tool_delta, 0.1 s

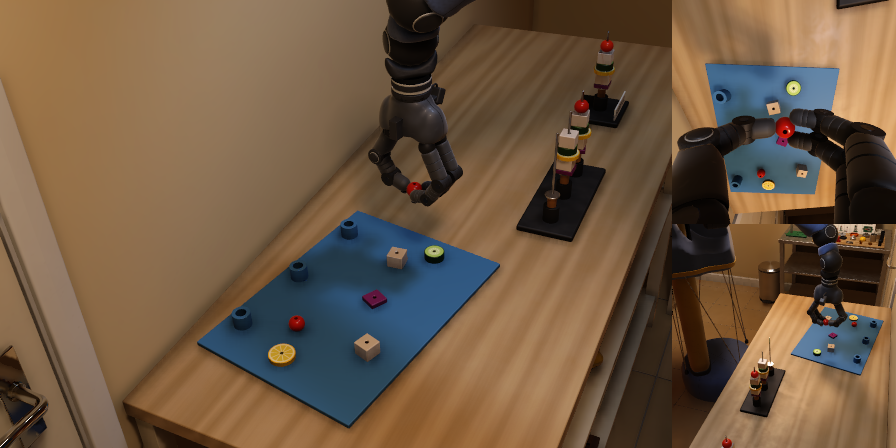R 64 748 1117, -1 100 0, 77 1 -64, 14, tips 0 -20 159, 15 16 160, -15 15 160. Base. Camera 897, -5 58 81, 100 8 0

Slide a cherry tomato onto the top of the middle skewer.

R551517487500501496486t500503499i500498500m500498499 B500500500
